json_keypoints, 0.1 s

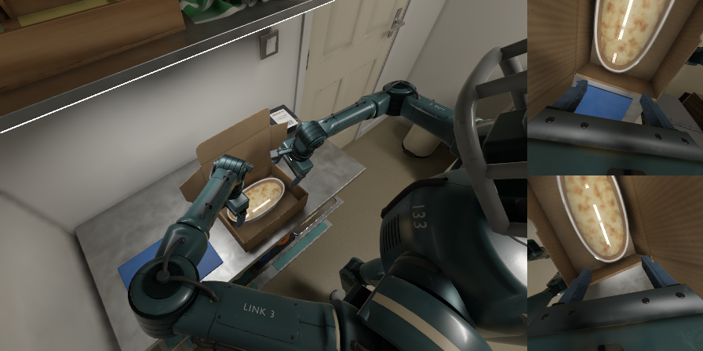R 474 -40 125, 28 13 -95, 95 -21 25, 89. L 494 187 132, 11 12 -99, -99 3 -11, 94. Base. Camera 166 344 788, 43 -40 -81, -70 -71 -2
{"right": {"points": [440.1, -56.4, 239.5, 422.2, -29.0, 111.7, 525.6, -51.8, 139.2]}, "left": {"points": [481.0, 173.1, 249.9, 437.7, 189.2, 125.4, 551.0, 185.7, 137.7]}, "base": [0.0, 0.0, 0.000]}

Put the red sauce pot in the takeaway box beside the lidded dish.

{"right": {"points": [436.0, -94.6, 280.0, 431.7, -64.9, 158.8, 497.8, -81.3, 172.3]}, "left": {"points": [485.6, 235.3, 255.4, 443.9, 237.5, 133.2, 535.0, 265.8, 140.0]}, "base": [0.0, 0.1, 0.000]}
